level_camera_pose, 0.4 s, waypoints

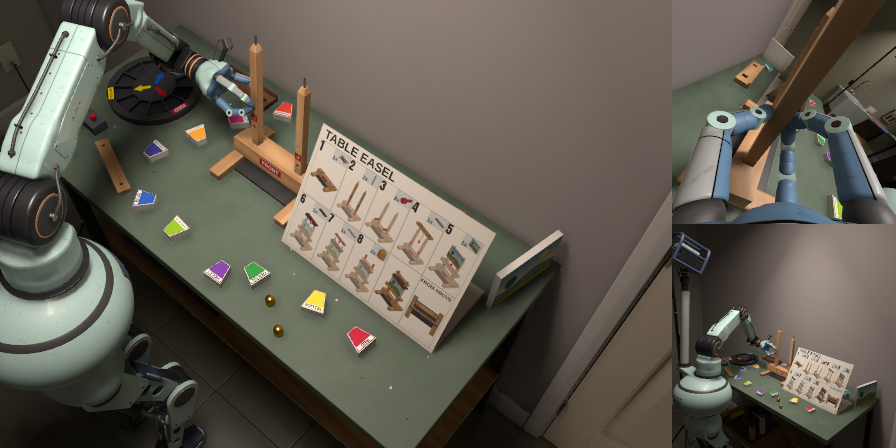R -194 1126 1141, 81 13 -57, -57 -9 -82, 13, tips 0 -21 146, 6 10 141, -5 9 141. Base. Camera 1304, 0 81 58, 100 0 0
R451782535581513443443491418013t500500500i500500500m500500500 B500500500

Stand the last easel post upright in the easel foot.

R451783535581513443443491418000t500518491i490488492m510489492
